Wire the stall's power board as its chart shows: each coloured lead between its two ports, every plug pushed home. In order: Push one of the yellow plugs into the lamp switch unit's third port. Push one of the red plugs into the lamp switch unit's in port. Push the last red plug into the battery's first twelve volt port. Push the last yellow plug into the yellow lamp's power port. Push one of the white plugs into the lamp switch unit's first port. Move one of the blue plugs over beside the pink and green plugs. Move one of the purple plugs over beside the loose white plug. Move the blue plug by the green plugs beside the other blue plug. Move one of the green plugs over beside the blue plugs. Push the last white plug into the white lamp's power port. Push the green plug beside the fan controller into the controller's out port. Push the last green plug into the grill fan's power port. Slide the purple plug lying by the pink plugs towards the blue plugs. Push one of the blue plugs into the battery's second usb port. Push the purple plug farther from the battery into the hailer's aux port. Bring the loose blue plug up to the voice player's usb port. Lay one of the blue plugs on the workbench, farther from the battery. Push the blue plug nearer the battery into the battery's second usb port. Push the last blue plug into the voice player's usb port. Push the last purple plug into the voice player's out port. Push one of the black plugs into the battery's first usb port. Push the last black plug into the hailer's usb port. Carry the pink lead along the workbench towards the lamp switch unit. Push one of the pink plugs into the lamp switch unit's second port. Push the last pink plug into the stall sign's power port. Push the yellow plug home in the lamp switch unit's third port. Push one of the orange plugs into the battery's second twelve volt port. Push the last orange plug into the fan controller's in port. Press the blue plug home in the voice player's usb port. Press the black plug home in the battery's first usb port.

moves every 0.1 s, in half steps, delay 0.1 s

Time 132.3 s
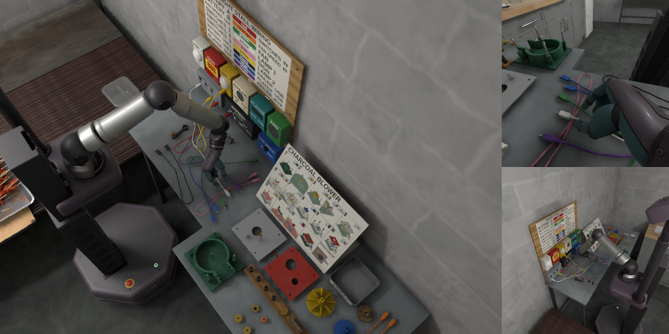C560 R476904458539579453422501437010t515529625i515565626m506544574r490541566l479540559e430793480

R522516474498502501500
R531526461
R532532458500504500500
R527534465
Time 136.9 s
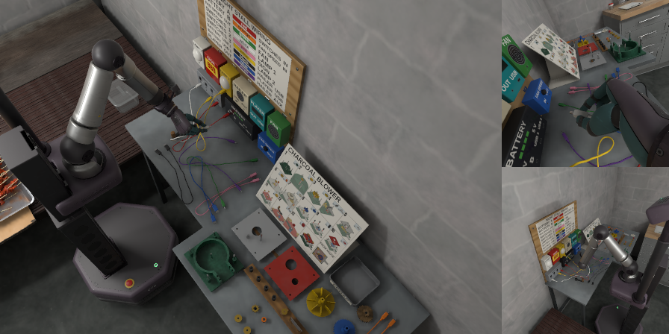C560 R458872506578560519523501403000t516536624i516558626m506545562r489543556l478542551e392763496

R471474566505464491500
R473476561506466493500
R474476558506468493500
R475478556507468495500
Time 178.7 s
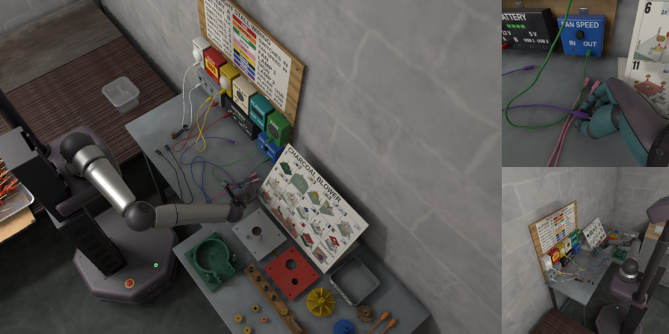C560 R495911454466579551583500555010t515529625i515565625m507543574r490541566l479539559e417831387

Rt499506500i500495500
Rt499506499i501495500
Rt499506499i501495500
Rt499506499i501495500
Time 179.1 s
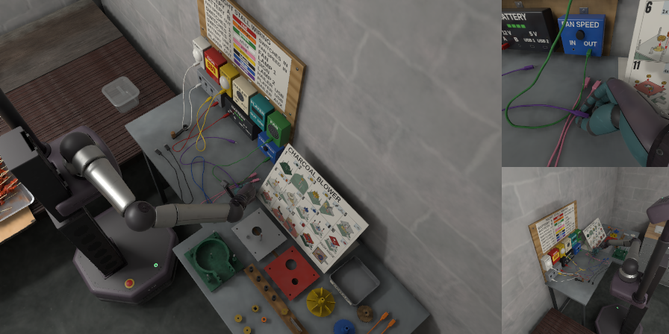C560 R495911454466579551583500555002t516534625i516559626m507543574r490541566l479539559e417831387

Rt499504499i500496499
Rt499509497i501491497m500500498r500500498l500500498
Rt500514494i502486494m500500497r500500497
Rt500515494m500500497r500500497l501500497
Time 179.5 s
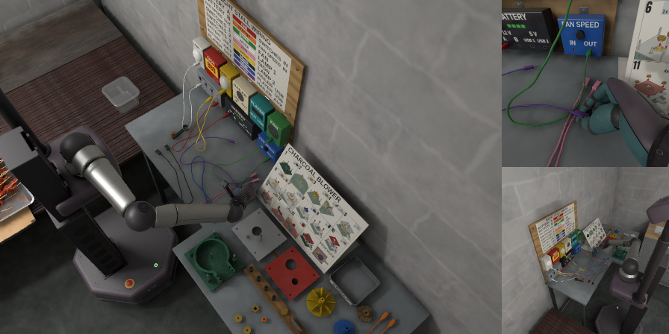C560 R495911454466579551583500555000t516536625i516557626m507543574r490541565l479539559e417831387

R498500501t500514496i502488496m500500497r500500497
Rt499509498i501492498m500500497r500500497l501501498
Rt499507498i501493498m500500497r500500497l500500498
Rt500509497i502491497m500500497r500500497l500500498
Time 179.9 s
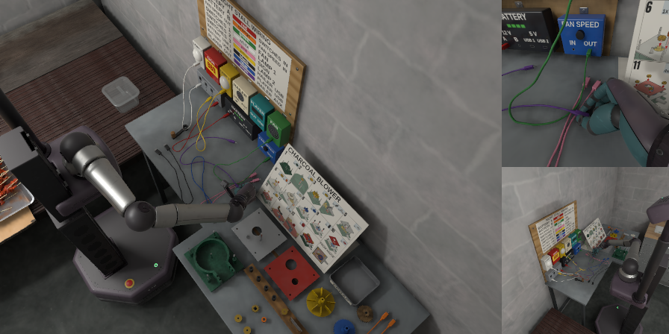C560 R495911454466579551583500555000t516537625i516557626m507544570r490540561l479540556e417831387

Rt500510497i502490496m500500497l500500498
Rt500512496i502488495m500500497r500501498l500501498
R497498499t500513496i502487495m500500497l500501498
R495488489t500514495i502486495r499501498
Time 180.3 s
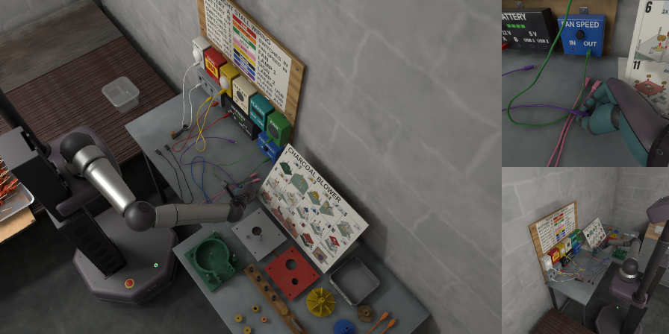C560 R495911454466579551583500555000t516537624i516557625m507544566r490541558l479540553e417831387

R492476475500498500500t500515495i502485495m500501498l500501499e486492486
R480474456500494500500t500511497i501489497r500501499l500501499
R468480444500490500500t500507498i501493498r500502499
R459494439500488500500m500500501r500501500
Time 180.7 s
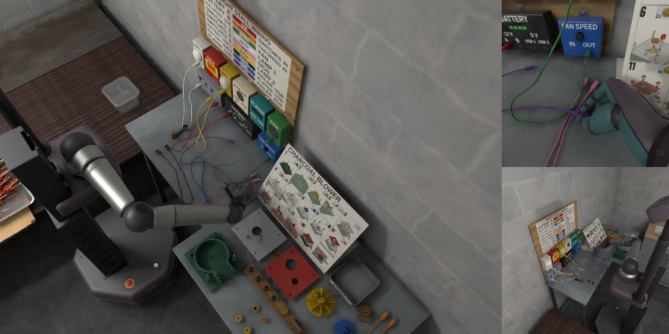C560 R495909451465579551583500556000t516537624i516557626m507545563r490542556l478541551e415830385

R459502443502488499500t501507498r500500501l501500501
R466512456m500500502
R474518470
R485516485500498500500
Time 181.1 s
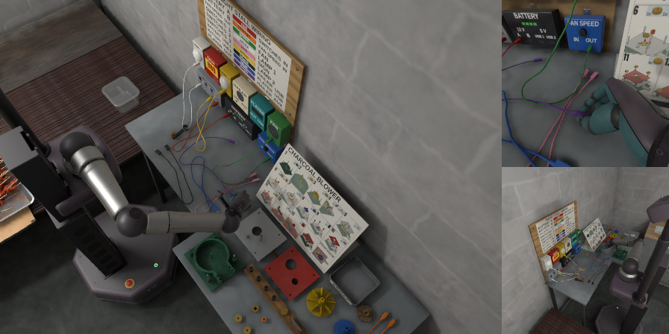C560 R489909442463579549579500561000t516537625i516557626m507545564r490542557l479542552e410831381

hold
hold
hold
hold
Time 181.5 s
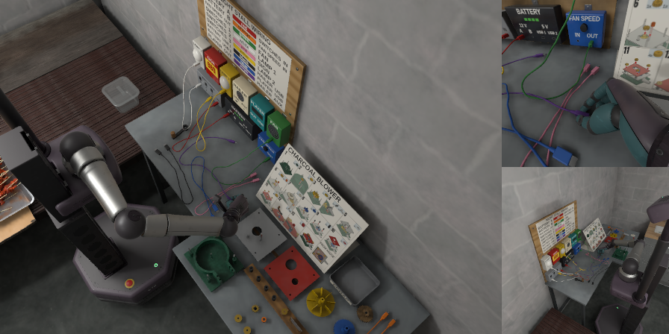C560 R487911440462578549579500561000t516537625i516557626m507545565r490542557l479542552e409832381

Rt500504499i500496499
R499498503t499500500i500499500
Rt500498500i500502500
R499494503t500496500i499504500
R498472501t500492499i499508499m500500502r500500502l500499502
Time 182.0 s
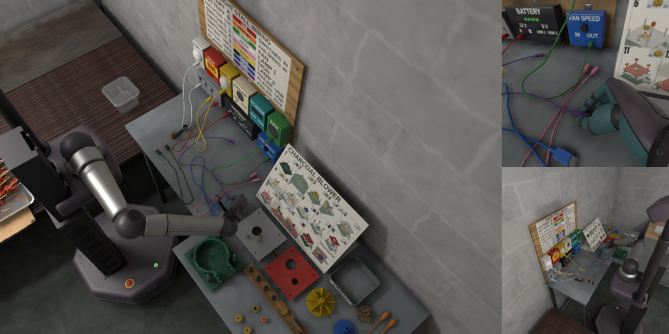C560 R487911440462578549579500561002t516535625i516559626m507545565r490542557l479542552e410832381

R495446498t500494499m500501503l500498503
R485416489i500503500m500499506r500497504l501498503
R473398483r500497504l501498503e461436473
R469402478i500499500m499500502r500498504l500499503e456440473
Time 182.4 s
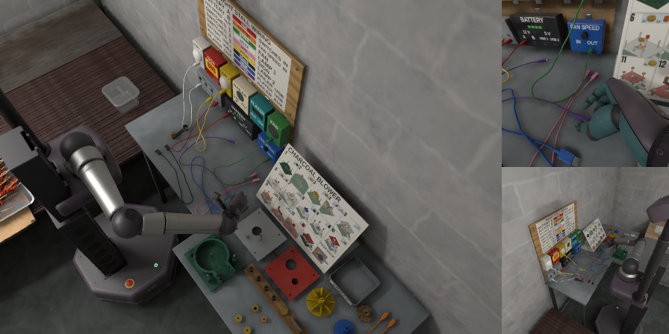C560 R486902439462579549579500561011t516529624i515566626m507544570r490540561l479539555e408827380

R470418480m499500502e460450478
R479448487r500500502l500500502e473464487
Rm500500502
Rm500500502r500501501
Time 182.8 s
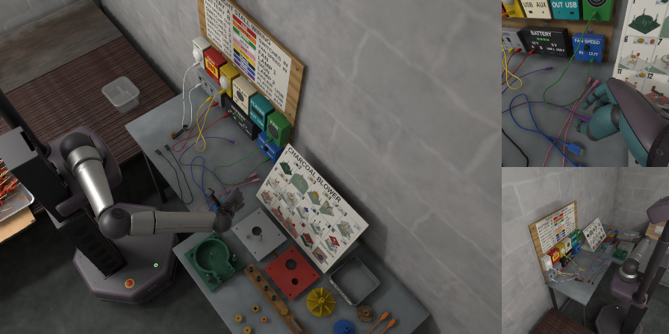C560 R482890436462579549579500561011t516528624i515565626m506544572r490539564l479538558e402818376

Rr500501501l500501501
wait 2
Rt500499501i500502500
Rt499491503i499512502
Rt499477502i499526501
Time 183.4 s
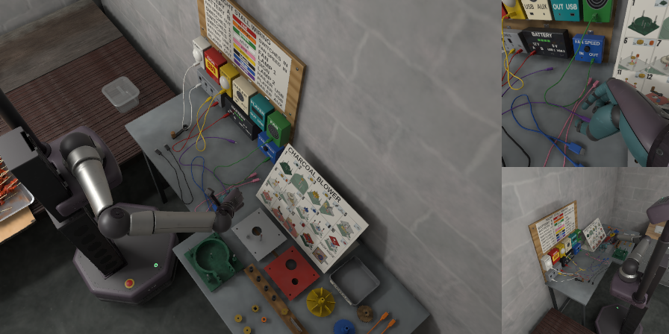C560 R482890436462578549579500561011t515528624i515566626m506544574r490540566l479539559e402817376

Rt500467499i500533498
Rt501470496i501527496
hold
Rt500492498
